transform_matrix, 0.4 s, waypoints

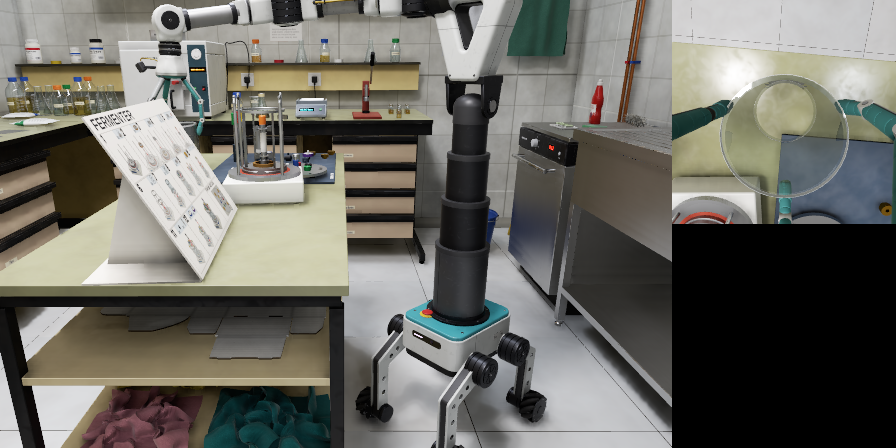R 658 -537 978, 4 -2 -100, -91 -42 -3, 123, tips 0 -69 199, 60 35 200, -56 34 200. Base. Camera 1223 870 1157, -61 -74 -30, -77 64 0
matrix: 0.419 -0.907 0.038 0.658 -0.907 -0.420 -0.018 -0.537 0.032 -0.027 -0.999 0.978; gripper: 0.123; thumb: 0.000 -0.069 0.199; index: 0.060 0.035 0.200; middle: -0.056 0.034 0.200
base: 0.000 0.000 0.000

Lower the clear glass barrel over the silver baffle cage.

matrix: 0.413 -0.910 0.044 0.656 -0.910 -0.414 -0.010 -0.535 0.028 -0.036 -0.999 1.041; gripper: 0.108; thumb: 0.000 -0.027 0.196; index: 0.010 0.002 0.193; middle: -0.008 0.004 0.192
